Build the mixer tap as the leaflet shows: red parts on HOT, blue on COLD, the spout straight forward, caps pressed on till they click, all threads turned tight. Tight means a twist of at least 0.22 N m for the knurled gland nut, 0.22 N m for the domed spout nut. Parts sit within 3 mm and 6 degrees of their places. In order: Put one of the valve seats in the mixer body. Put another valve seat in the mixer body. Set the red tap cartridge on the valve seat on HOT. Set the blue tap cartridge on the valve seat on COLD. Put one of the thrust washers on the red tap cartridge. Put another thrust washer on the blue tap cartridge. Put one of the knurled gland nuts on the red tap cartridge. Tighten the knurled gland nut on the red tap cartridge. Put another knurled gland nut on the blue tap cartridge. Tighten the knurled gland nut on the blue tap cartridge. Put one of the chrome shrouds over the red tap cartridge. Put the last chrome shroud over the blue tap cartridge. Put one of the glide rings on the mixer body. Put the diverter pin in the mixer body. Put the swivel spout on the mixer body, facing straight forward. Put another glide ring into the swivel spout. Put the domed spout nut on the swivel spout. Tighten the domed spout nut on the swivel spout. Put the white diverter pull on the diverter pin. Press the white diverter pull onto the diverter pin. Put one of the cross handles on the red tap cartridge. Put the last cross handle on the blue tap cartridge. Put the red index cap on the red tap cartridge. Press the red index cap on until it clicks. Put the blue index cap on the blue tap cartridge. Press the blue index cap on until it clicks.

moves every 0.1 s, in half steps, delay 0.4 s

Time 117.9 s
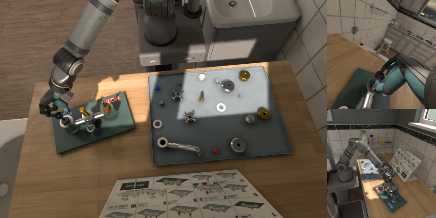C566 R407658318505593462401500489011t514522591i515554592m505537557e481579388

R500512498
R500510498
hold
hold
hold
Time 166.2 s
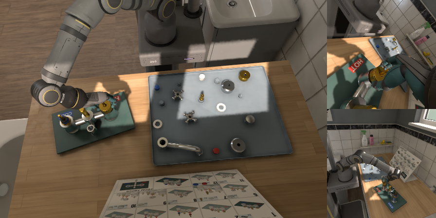C566 R442667330500600501595500530038t512517605i520568605m505567606e456596383

R500500500500634500500i499491499
R498500498500636500500
R498498498500636500500m499491498
R500498498498634500500
R500500498498634500500
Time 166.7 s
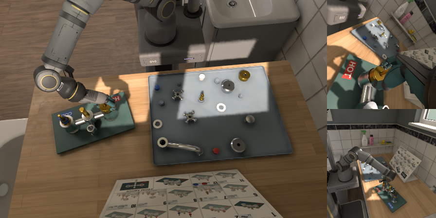C566 R442667330500600501594501467035t512518604i520565605m506565605e459587392

R500500498500634500500m500494499
R498500498500628502500
R498498498500588502500
R499498496498544502500
hold
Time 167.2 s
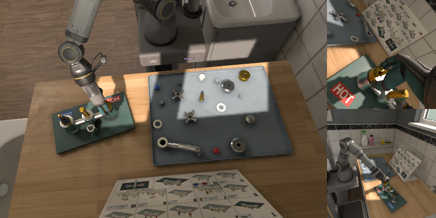C566 R442667331501600501518500402035t513517605i520564605m505563605e474574404

hold
hold
Rt501523494i499491498m500493498
Rt503533488i498485497m500487496
R497500495502510500500t503538484i498483496m500485495
